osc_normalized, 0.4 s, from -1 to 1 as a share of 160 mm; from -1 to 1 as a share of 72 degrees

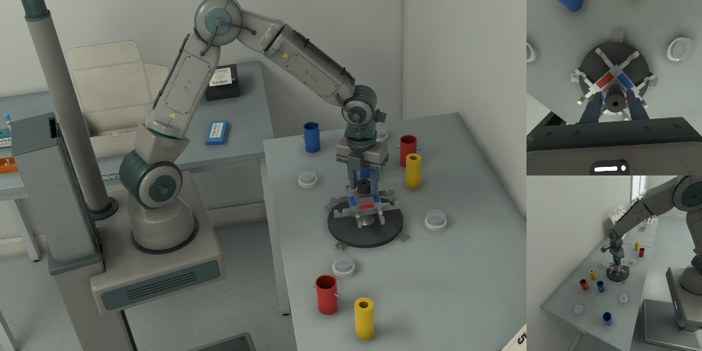R 534 -89 963, 2 0 -100, 67 -74 1, 41. Base. Camera 30 -1281 1976, 18 78 -60, 95 -30 -11

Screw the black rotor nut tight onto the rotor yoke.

[-0.002, 0.000, -0.004, -0.002, -0.001, 0.694, 0.25, 0.000, 0.000, -0.001]
